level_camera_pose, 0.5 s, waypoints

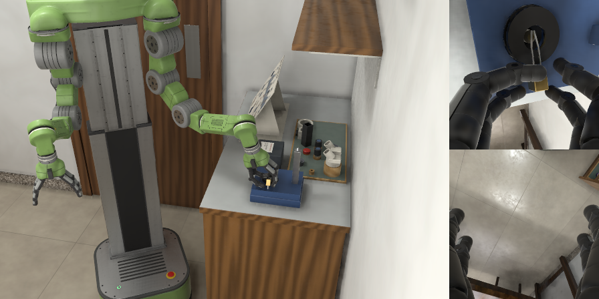R -594 1031 1318, 0 100 0, 95 0 30, 126, tips 18 -74 147, 18 74 147, -18 74 147, -18 -74 147. L 139 1076 1445, 31 95 0, 92 -30 -24, 10, tips 19 39 147, 18 13 126, -18 -5 145, -18 34 147. Base. Camera 1155, -1 54 84, 100 1 0
R351758580500600500595500530126t500500500i500500500m500500500r500500500 L535769611531595500592470476010t500500500i500500500m500500500r500500500 B500500500

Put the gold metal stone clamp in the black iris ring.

L535768615528596501594473479010r500500501
